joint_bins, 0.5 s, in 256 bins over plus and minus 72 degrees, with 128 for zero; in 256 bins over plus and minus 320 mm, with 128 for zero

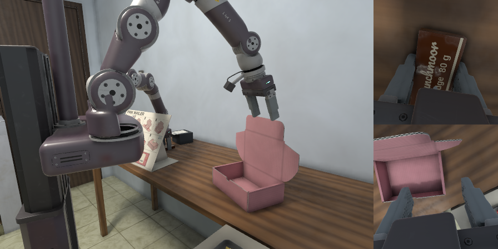R joints 5 26 -6 114 5 25 -11, 516 -219 328, 36 0 -93, 3 -100 1, 70. L joints 47 78 5 62 6 31 -35, 426 561 15, 9 2 -100, 29 -96 1, 54. Torso joints 798. Base. Camera 15 -761 446, 38 90 -20, 92 -40 -3

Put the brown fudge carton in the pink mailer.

128 128 128 128 128 128 128 189 126 120 129 134 127 129 130 142 128 128 128 128
